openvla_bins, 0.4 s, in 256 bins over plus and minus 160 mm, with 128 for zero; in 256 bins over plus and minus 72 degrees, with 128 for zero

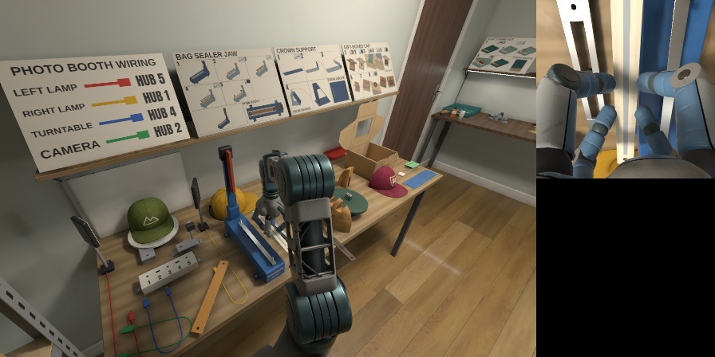R 11 188 870, 0 84 55, -98 -12 19, 38, tips 0 -28 156, 29 0 156, 0 29 157, -28 0 157. Base. Head -52 33. Camera 751, 0 -84 -55

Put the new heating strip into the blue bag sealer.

88 135 111 129 126 126 37 128 128 128 128 128 128 128 128 128 128 128 128 128 128 128 128 128
